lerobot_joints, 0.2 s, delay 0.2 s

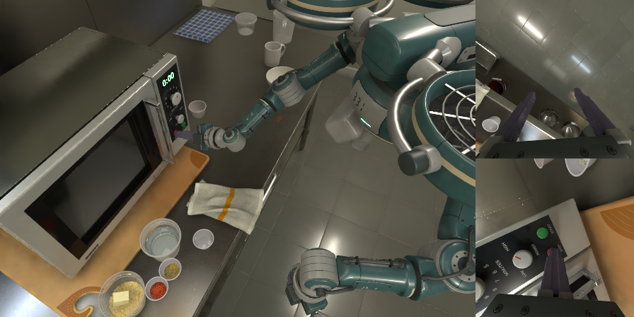R joints 51 13 -69 34 -22 -61 48, 551 -329 131, 67 -67 -34, 15 56 -82, 0. L joints 60 47 -59 75 68 -92 23, 395 296 148, 0 0 -100, 0 100 0, 80. Torso joints 736. Camera 576 422 897, -19 -60 -78, -95 31 -1
{"right_j1.pos": 51.3, "right_j2.pos": 12.6, "right_j3.pos": -69.0, "right_j4.pos": 33.7, "right_j5.pos": -21.7, "right_j6.pos": -60.7, "right_j7.pos": 48.4, "right_grip.pos": 0, "left_j1.pos": 60.0, "left_j2.pos": 46.6, "left_j3.pos": -59.0, "left_j4.pos": 75.1, "left_j5.pos": 68.4, "left_j6.pos": -92.4, "left_j7.pos": 22.5, "left_grip.pos": 100, "t1.pos": 736.3}

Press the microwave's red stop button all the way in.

{"right_j1.pos": 51.4, "right_j2.pos": 12.9, "right_j3.pos": -68.8, "right_j4.pos": 34.0, "right_j5.pos": -21.6, "right_j6.pos": -60.7, "right_j7.pos": 48.0, "right_grip.pos": 19, "left_j1.pos": 60.1, "left_j2.pos": 46.3, "left_j3.pos": -59.0, "left_j4.pos": 74.8, "left_j5.pos": 68.4, "left_j6.pos": -92.4, "left_j7.pos": 22.5, "left_grip.pos": 100, "t1.pos": 735.9}
